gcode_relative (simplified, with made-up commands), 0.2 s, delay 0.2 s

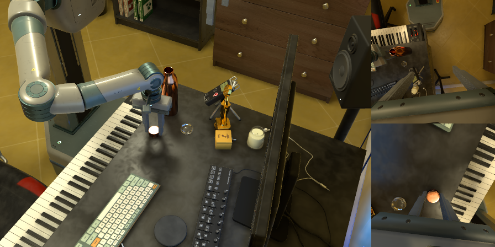R 580 -281 26, -1 0 -100, -98 -21 1, 42. L 660 57 356, -1 -2 -100, -2 100 -2, 128. Camera 1095 -1058 1087, -30 60 -74, 89 46 1

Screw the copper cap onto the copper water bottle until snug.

T1 G91 G1 X-0.2 Y1.0 Z47.7 A0.2 B-0.2 C17.3 S31.8
T2 G91 G1 X-16.5 Y-18.5 Z-28.7 A-8.7 B7.4 C11.0 S118.3
